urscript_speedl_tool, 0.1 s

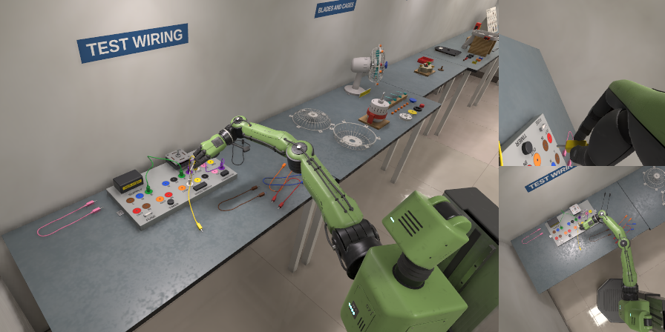R -133 778 1002, -64 76 -6, -38 -39 -84, 0, tips 15 35 124, 17 55 125, 6 45 62, -10 43 56. Base. Camera 957, 5 61 79, 100 -9 0

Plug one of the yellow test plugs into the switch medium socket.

speedl(in_tool([-0.040, -0.206, 0.121, 0.67, -0.53, -0.04]), a=5)
rq_move(254)
set_thumb([0.000, 0.000, 0.000])
set_index([0.000, 0.000, 0.000])
set_middle([0.000, 0.000, 0.000])
set_ring([0.000, 0.000, 0.000])
set_base([0.000, 0.000, 0.00])
